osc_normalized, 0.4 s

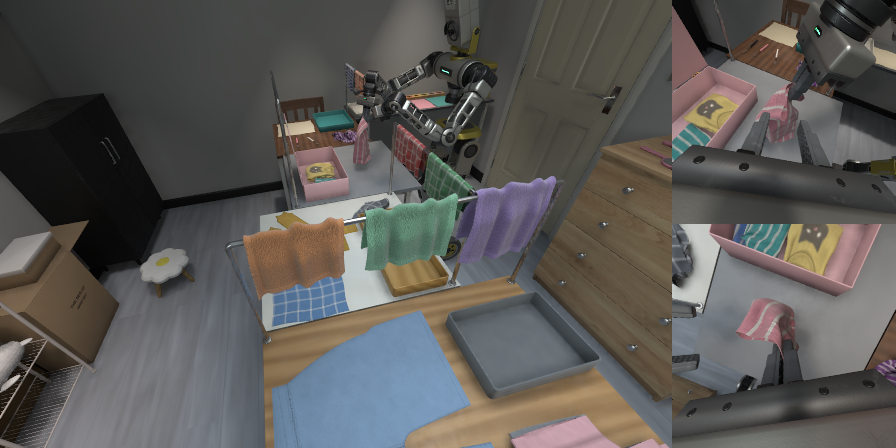R 539 -8 1044, 24 16 -96, 57 -82 0, 2. L 523 88 1083, 28 -77 -57, -95 -29 -7, 39. Base. Camera 971 1453 1583, -12 -76 -64, -98 21 -6

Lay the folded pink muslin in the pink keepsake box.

[0.000, 0.000, 0.000, 0.000, 0.000, 0.000, 0.94, -0.012, -0.013, -0.015, 0.031, -0.109, 0.052, 0.36, 0.000, 0.000, 0.000]
